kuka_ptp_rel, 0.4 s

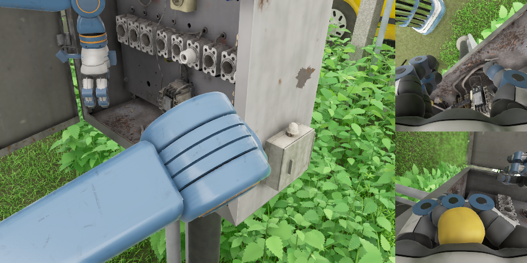R joints 21 49 25 102 49 46 -134, 498 21 90, 4 95 -32, -3 32 95, 0, tips 0 -20 119, 16 -16 73, -16 -15 79. L joints 35 33 56 90 -46 82 -102, 489 224 182, 0 0 -100, 66 75 0, 66, tips 0 45 116, 16 -44 117, -15 -43 117. Torso joints 150. Camera 85 -517 543, 61 61 -50, 71 -70 1

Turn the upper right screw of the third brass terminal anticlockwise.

R: PTP_REL {A1 -16.06, A2 -7.18, A3 -13.47, A4 -0.17, A5 -14.88, A6 -5.79, A7 18.81}
R: GRIP(12.0)
L: GRIP(66.5)
